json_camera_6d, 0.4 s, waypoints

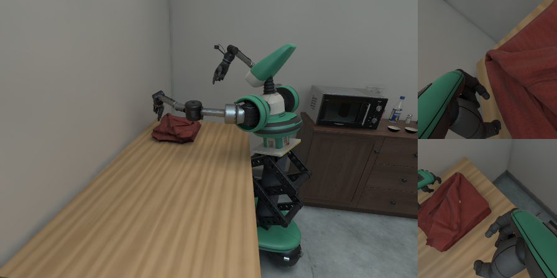R 45 -387 1482, -30 92 -27, -36 15 92, 27, tips 15 18 124, 15 76 125, 6 43 74, -10 40 66, -21 39 59. L -353 -150 1598, -24 86 45, 1 46 -89, 25, tips 15 -19 124, 15 -74 125, 7 -43 74, -10 -40 66, -21 -39 59. Base. Camera 1434, 4 -91 -42
{"right": {"position": [0.045, -0.387, 1.482], "rotation": [-0.886, -0.368, -0.283, -0.358, 0.151, 0.922], "gripper": 0.027, "thumb": [0.015, 0.018, 0.124], "index": [0.015, 0.076, 0.125], "middle": [0.006, 0.043, 0.074], "ring": [-0.010, 0.040, 0.066], "little": [-0.021, 0.039, 0.059]}, "left": {"position": [-0.353, -0.150, 1.598], "rotation": [0.971, 0.207, 0.122, 0.013, 0.463, -0.886], "gripper": 0.025, "thumb": [0.015, -0.019, 0.124], "index": [0.015, -0.074, 0.125], "middle": [0.007, -0.043, 0.074], "ring": [-0.010, -0.040, 0.066], "little": [-0.021, -0.039, 0.059]}, "base": [0.000, 0.000, 0.000]}

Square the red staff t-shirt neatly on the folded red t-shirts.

{"right": {"position": [0.045, -0.387, 1.481], "rotation": [-0.886, -0.368, -0.284, -0.358, 0.151, 0.922], "gripper": 0.027, "thumb": [0.015, 0.018, 0.124], "index": [0.015, 0.077, 0.125], "middle": [0.006, 0.043, 0.074], "ring": [-0.010, 0.040, 0.065], "little": [-0.021, 0.039, 0.059]}, "left": {"position": [-0.345, -0.145, 1.598], "rotation": [0.974, 0.183, 0.131, 0.033, 0.458, -0.888], "gripper": 0.024, "thumb": [0.015, -0.019, 0.124], "index": [0.015, -0.074, 0.125], "middle": [0.007, -0.043, 0.074], "ring": [-0.010, -0.040, 0.066], "little": [-0.021, -0.039, 0.059]}, "base": [0.000, 0.000, 0.000]}
